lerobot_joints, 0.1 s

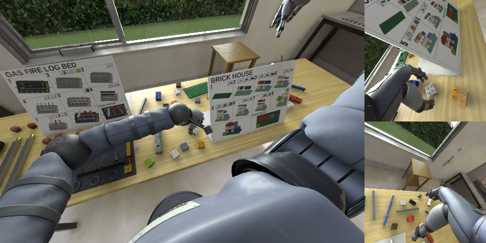R joints -8 125 -8 67 112 -56 28, 477 -698 347, 0 0 -100, 69 -72 0, 96, tips 15 -12 123, 21 106 124, 4 106 125, -13 107 122, -28 104 102. L joints 69 -9 -92 89 47 -61 39, 381 -255 41, 0 0 -100, -43 90 0, 54, tips 15 -13 124, 23 -81 125, 7 -81 125, -10 -41 66, -22 -39 60. Torso joints 632. Base. Head -29 54. Camera 114 -36 554, 52 -29 -81, -49 -87 0
{"right_j1.pos": -7.6, "right_j2.pos": 124.7, "right_j3.pos": -8.1, "right_j4.pos": 67.4, "right_j5.pos": 111.6, "right_j6.pos": -56.0, "right_j7.pos": 28.3, "right_grip.pos": 100, "right_thumb_x.pos": 15.0, "right_thumb_y.pos": -12.0, "right_thumb_z.pos": 123.1, "right_index_x.pos": 21.1, "right_index_y.pos": 105.7, "right_index_z.pos": 124.2, "right_middle_x.pos": 4.0, "right_middle_y.pos": 106.2, "right_middle_z.pos": 125.3, "right_ring_x.pos": -12.5, "right_ring_y.pos": 106.7, "right_ring_z.pos": 121.6, "right_little_x.pos": -28.1, "right_little_y.pos": 104.4, "right_little_z.pos": 102.2, "left_j1.pos": 69.3, "left_j2.pos": -8.6, "left_j3.pos": -91.7, "left_j4.pos": 89.0, "left_j5.pos": 47.3, "left_j6.pos": -61.0, "left_j7.pos": 39.0, "left_grip.pos": 56, "left_thumb_x.pos": 15.2, "left_thumb_y.pos": -12.5, "left_thumb_z.pos": 124.2, "left_index_x.pos": 23.5, "left_index_y.pos": -81.1, "left_index_z.pos": 125.1, "left_middle_x.pos": 6.6, "left_middle_y.pos": -81.4, "left_middle_z.pos": 124.9, "left_ring_x.pos": -9.7, "left_ring_y.pos": -40.5, "left_ring_z.pos": 66.2, "left_little_x.pos": -21.6, "left_little_y.pos": -39.1, "left_little_z.pos": 59.7, "t1.pos": 631.7, "forward.pos": 0.0, "left.pos": 0.0, "turn_left.pos": 0.0, "pan.pos": -29.2, "tilt.pos": 53.7}

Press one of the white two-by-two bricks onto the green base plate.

{"right_j1.pos": -7.6, "right_j2.pos": 124.7, "right_j3.pos": -8.1, "right_j4.pos": 67.4, "right_j5.pos": 111.6, "right_j6.pos": -56.0, "right_j7.pos": 28.3, "right_grip.pos": 100, "right_thumb_x.pos": 14.9, "right_thumb_y.pos": -11.9, "right_thumb_z.pos": 123.1, "right_index_x.pos": 21.1, "right_index_y.pos": 105.6, "right_index_z.pos": 124.2, "right_middle_x.pos": 3.9, "right_middle_y.pos": 106.2, "right_middle_z.pos": 125.3, "right_ring_x.pos": -12.6, "right_ring_y.pos": 106.7, "right_ring_z.pos": 121.6, "right_little_x.pos": -28.2, "right_little_y.pos": 104.3, "right_little_z.pos": 102.2, "left_j1.pos": 68.9, "left_j2.pos": -8.6, "left_j3.pos": -92.1, "left_j4.pos": 88.5, "left_j5.pos": 47.2, "left_j6.pos": -60.2, "left_j7.pos": 38.3, "left_grip.pos": 43, "left_thumb_x.pos": 15.2, "left_thumb_y.pos": -22.5, "left_thumb_z.pos": 124.2, "left_index_x.pos": 23.5, "left_index_y.pos": -72.1, "left_index_z.pos": 125.1, "left_middle_x.pos": 6.6, "left_middle_y.pos": -72.4, "left_middle_z.pos": 124.9, "left_ring_x.pos": -9.7, "left_ring_y.pos": -40.5, "left_ring_z.pos": 65.8, "left_little_x.pos": -20.5, "left_little_y.pos": -39.1, "left_little_z.pos": 59.3, "t1.pos": 631.6, "forward.pos": 0.0, "left.pos": 0.0, "turn_left.pos": 0.0, "pan.pos": -29.2, "tilt.pos": 53.7}
